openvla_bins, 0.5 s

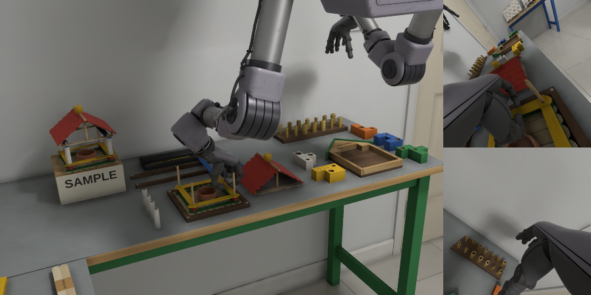R 408 -329 1606, 5 93 37, -39 -33 86, 96, tips 15 -12 123, 26 105 124, 5 106 125, -16 106 122, -40 102 103. L 17 116 1328, 5 93 36, -82 25 -52, 5, tips 16 -31 108, 22 -56 110, 5 -45 64, -12 -42 58, -28 -40 52. Base. Camera 628, -5 -93 -37

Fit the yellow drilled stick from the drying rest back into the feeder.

128 128 128 128 128 128 255 128 128 128 128 128 128 128 128 128 128 128 128 128 128 128 128 128 128 128 128 128 17 127 133 130 128 124 130 128 128 128 128 128 128 128 128 128 128 128 128
